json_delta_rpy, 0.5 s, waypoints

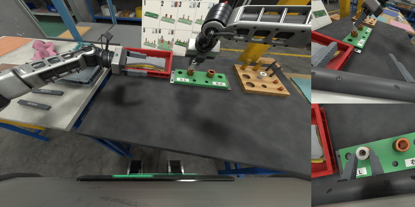R 550 -181 915, 46 -8 -88, -17 -98 0, 27. L 504 51 938, 7 -98 -21, -100 -7 0, 110. Base. Head 0 55. Camera 112 0 1203, 57 0 -82, 0 -100 0

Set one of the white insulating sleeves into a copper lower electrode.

{"right": {"position": {"x": 0.1, "y": -0.7, "z": -8.1}, "grip": 0.15}}
